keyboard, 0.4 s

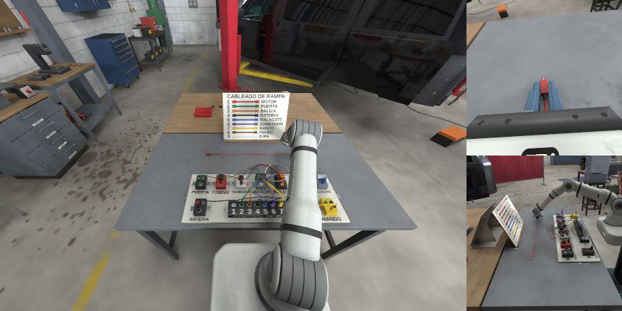R 502 703 705, 84 54 3, 3 0 -100, 13. Base. Head 0 46. Camera 1561, 0 72 70, 100 0 0

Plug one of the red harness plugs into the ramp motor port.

> a10 r28 s3 j1 x13
